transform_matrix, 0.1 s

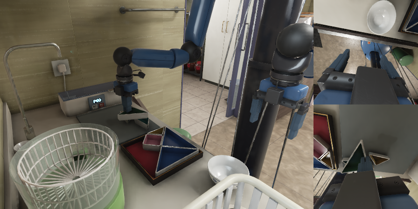R 469 -270 93, 0 -1 -100, 34 -94 0, 2. L 275 230 186, 0 0 -100, 0 -100 0, 94. Base. Camera 800 427 473, -52 -74 -43, -82 58 -1
right matrix: 0.941 0.338 -0.002 0.469 0.338 -0.941 -0.006 -0.270 -0.004 0.005 -1.000 0.093; gripper: 0.002
left matrix: 1.000 0.000 0.000 0.275 0.000 -1.000 0.001 0.230 0.000 -0.001 -1.000 0.186; gripper: 0.094
base: 0.000 0.000 0.000

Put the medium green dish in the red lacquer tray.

right matrix: 0.873 0.488 0.003 0.481 0.488 -0.873 0.002 -0.246 0.004 0.000 -1.000 0.094; gripper: 0.000
left matrix: 1.000 0.000 0.000 0.275 0.000 -1.000 0.000 0.230 0.000 0.000 -1.000 0.186
